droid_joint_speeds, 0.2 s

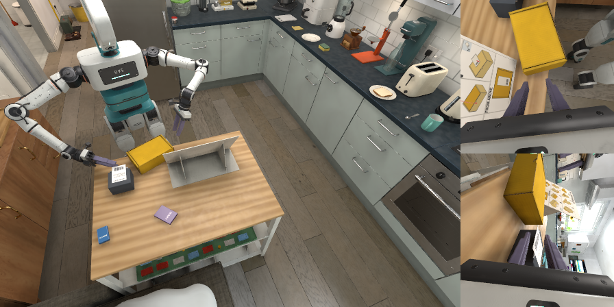R joints 55 75 -110 100 -130 -37 -69, 452 -241 844, 65 72 -22, 30 1 95, 36. L joints 74 54 -78 103 -83 72 -44, 459 161 911, 0 -42 -91, -100 -1 0, 44. Torso joints 375. Base. Camera 1485 -149 1913, -53 37 -76, 55 83 2

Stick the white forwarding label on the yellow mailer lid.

[0.02, -0.12, 0.04, -0.12, 0.01, 0.03, 0.05, 0.72, 0.00, 0.01, 0.01, 0.01, 0.01, 0.01, -0.04, 0.59, 0.000, 0.000, 0.000, 0.00]
